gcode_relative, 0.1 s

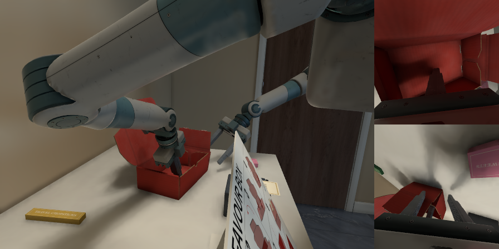R 477 -218 56, 33 67 -66, -93 15 -32, 74. L 519 -51 15, 7 -43 -90, 13 -89 43, 0. Base. Camera 55 575 393, 55 -80 -23, -82 -57 2

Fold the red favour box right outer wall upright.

T1 G91 G1 X4.7 Y6.3 Z3.3 A-0.4 B-2.5 C1.2 S73.8
